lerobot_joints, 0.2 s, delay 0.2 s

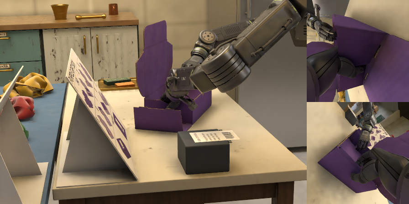R joints 51 47 -72 93 107 -43 -74, 497 -103 68, 19 24 -95, -4 97 23, 28, tips 13 23 104, 17 62 106, 4 66 105, -11 75 102, -23 76 91. L joints 40 49 -71 102 51 -26 -49, 510 120 22, 62 0 -79, 0 100 0, 0, tips 14 -34 104, 18 -44 106, 5 -41 105, -10 -39 100, -22 -39 92. Torso joints 687. Base. Camera -104 1609 497, 39 -89 -26, -92 -39 -3
{"right_j1.pos": 51.3, "right_j2.pos": 46.9, "right_j3.pos": -72.2, "right_j4.pos": 92.5, "right_j5.pos": 106.8, "right_j6.pos": -43.3, "right_j7.pos": -73.8, "right_grip.pos": 35, "right_thumb_x.pos": 13.3, "right_thumb_y.pos": 23.5, "right_thumb_z.pos": 103.9, "right_index_x.pos": 16.9, "right_index_y.pos": 62.5, "right_index_z.pos": 106.0, "right_middle_x.pos": 3.7, "right_middle_y.pos": 66.4, "right_middle_z.pos": 105.1, "right_ring_x.pos": -10.8, "right_ring_y.pos": 74.7, "right_ring_z.pos": 102.2, "right_little_x.pos": -23.2, "right_little_y.pos": 76.4, "right_little_z.pos": 90.9, "left_j1.pos": 39.9, "left_j2.pos": 48.9, "left_j3.pos": -71.4, "left_j4.pos": 102.3, "left_j5.pos": 51.2, "left_j6.pos": -25.8, "left_j7.pos": -48.6, "left_grip.pos": 0, "left_thumb_x.pos": 14.3, "left_thumb_y.pos": -34.0, "left_thumb_z.pos": 103.6, "left_index_x.pos": 17.8, "left_index_y.pos": -44.3, "left_index_z.pos": 105.9, "left_middle_x.pos": 4.7, "left_middle_y.pos": -41.4, "left_middle_z.pos": 105.3, "left_ring_x.pos": -10.2, "left_ring_y.pos": -39.2, "left_ring_z.pos": 100.3, "left_little_x.pos": -22.4, "left_little_y.pos": -38.6, "left_little_z.pos": 91.9, "t1.pos": 687.2, "forward.pos": 0.0, "left.pos": 0.0, "turn_left.pos": 0.0}

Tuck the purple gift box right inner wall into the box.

{"right_j1.pos": 55.0, "right_j2.pos": 47.1, "right_j3.pos": -79.2, "right_j4.pos": 96.3, "right_j5.pos": 92.3, "right_j6.pos": -38.7, "right_j7.pos": -63.0, "right_grip.pos": 50, "right_thumb_x.pos": 13.2, "right_thumb_y.pos": 18.1, "right_thumb_z.pos": 105.0, "right_index_x.pos": 16.9, "right_index_y.pos": 71.2, "right_index_z.pos": 106.5, "right_middle_x.pos": 3.7, "right_middle_y.pos": 76.2, "right_middle_z.pos": 105.3, "right_ring_x.pos": -10.8, "right_ring_y.pos": 82.9, "right_ring_z.pos": 102.2, "right_little_x.pos": -22.8, "right_little_y.pos": 82.5, "right_little_z.pos": 88.2, "left_j1.pos": 39.7, "left_j2.pos": 48.5, "left_j3.pos": -71.7, "left_j4.pos": 101.5, "left_j5.pos": 51.4, "left_j6.pos": -25.3, "left_j7.pos": -49.0, "left_grip.pos": 0, "left_thumb_x.pos": 16.3, "left_thumb_y.pos": -58.0, "left_thumb_z.pos": 91.6, "left_index_x.pos": 15.9, "left_index_y.pos": -29.3, "left_index_z.pos": 98.9, "left_middle_x.pos": 3.7, "left_middle_y.pos": -31.4, "left_middle_z.pos": 99.3, "left_ring_x.pos": -9.9, "left_ring_y.pos": -37.4, "left_ring_z.pos": 99.3, "left_little_x.pos": -22.4, "left_little_y.pos": -38.6, "left_little_z.pos": 90.9, "t1.pos": 687.3, "forward.pos": -0.1, "left.pos": 0.0, "turn_left.pos": 0.0}
